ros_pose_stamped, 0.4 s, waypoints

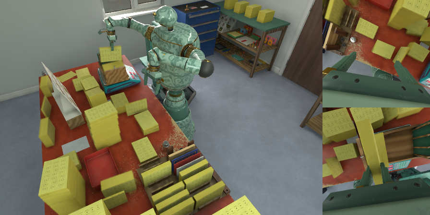R 348 -423 407, 14 -4 -99, -22 -97 1, 24. L 407 246 412, 24 0 -97, 1 -100 0, 110. Base. Camera 923 1094 1156, -42 -60 -68, -80 60 -4
right_pose: {position: {x: 0.3484, y: -0.4227, z: 0.4075}, orientation: {x: 0.991, y: -0.112, z: 0.072, w: 0.011}}
right_gripper: {position: 0.0244}
left_pose: {position: {x: 0.4075, y: 0.2458, z: 0.4123}, orientation: {x: 0.992, y: 0.006, z: 0.123, w: 0.001}}
left_gripper: {position: 0.1100}
base: {forward: 0.0000, left: 0.0000, turn_left: 0.000}

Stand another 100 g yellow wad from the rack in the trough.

right_pose: {position: {x: 0.3330, y: -0.4983, z: 0.3772}, orientation: {x: 0.991, y: -0.113, z: 0.072, w: 0.012}}
right_gripper: {position: 0.0217}
left_pose: {position: {x: 0.4075, y: 0.2459, z: 0.4123}, orientation: {x: 0.992, y: 0.007, z: 0.123, w: 0.000}}
